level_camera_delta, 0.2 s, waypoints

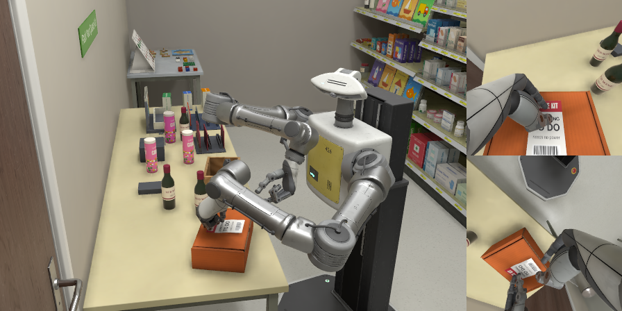R 87 741 1352, -86 38 -33, 42 91 -6, 9, tips 16 33 134, 16 70 136, 7 47 80, -11 44 71. L -57 809 1309, 24 85 47, 92 -35 17, 4, tips 16 -36 134, 16 -67 136, 7 -47 80, -11 -44 71. Base. Camera 907, 0 41 91, 100 1 0

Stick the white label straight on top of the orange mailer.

R504493507500501500499t500499500i500500500m500500500r500500500 L510493498500500500506t500500500i498489502m500500500r500500500 B500500500
